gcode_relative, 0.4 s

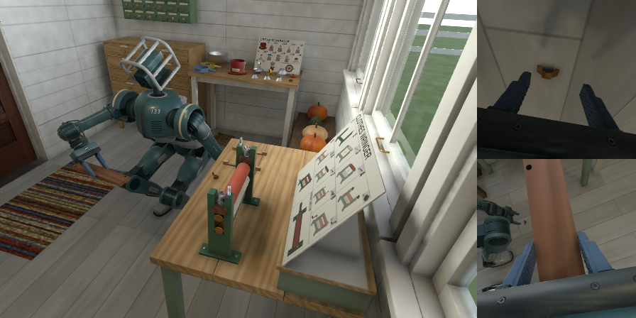R 448 -3 664, 1 64 -77, 100 0 1, 58. L 134 364 63, 34 2 -94, -5 100 0, 70. Base. Camera 1104 971 1360, -78 -36 -51, -44 90 4

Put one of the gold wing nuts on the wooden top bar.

T1 G91 G1 X0.1 Y0.1 Z-0.6 A0.0 B0.0 C0.0 S47.7
M100 (base) 0.2 -6.8 0.1
